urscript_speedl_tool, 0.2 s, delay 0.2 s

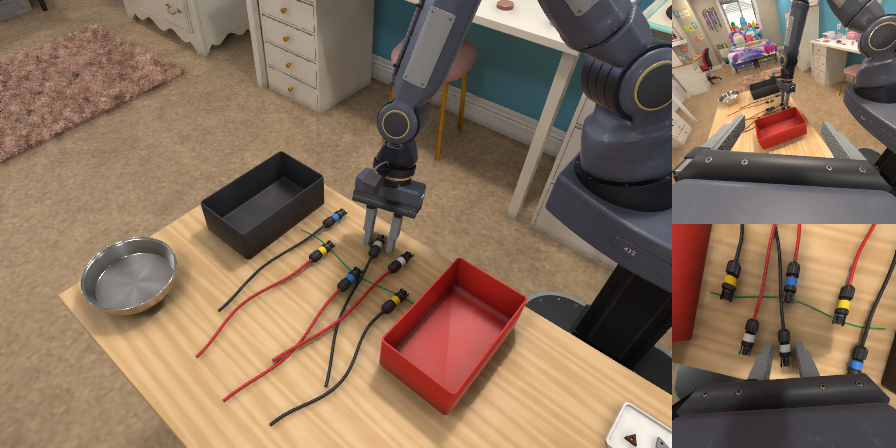R 71 639 568, -13 95 -29, -91 0 41, 32. L 335 377 204, -53 31 79, 85 26 47, 110. Camera 657, -1 72 69, 100 1 0

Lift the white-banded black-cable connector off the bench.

speedl(in_tool([0.000, 0.000, 0.000, 0.01, -0.01, 0.00]), a=5) # right
rq_move(195) # right
speedl(in_tool([0.000, 0.000, 0.000, 0.00, 0.00, 0.00]), a=5) # left
rq_move(0) # left
